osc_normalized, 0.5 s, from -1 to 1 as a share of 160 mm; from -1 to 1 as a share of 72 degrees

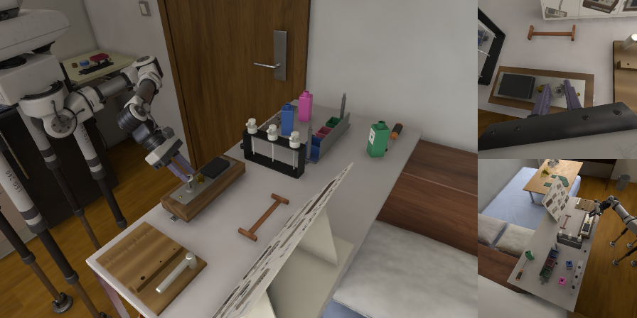R 696 15 108, 62 3 -78, 5 -100 0, 26. Base. Camera 1146 -582 679, -34 73 -59, 93 37 -7

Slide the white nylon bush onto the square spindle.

[-0.003, -0.002, -0.148, -0.003, 0.006, 0.000, 0.99, 0.000, 0.000, 0.000]
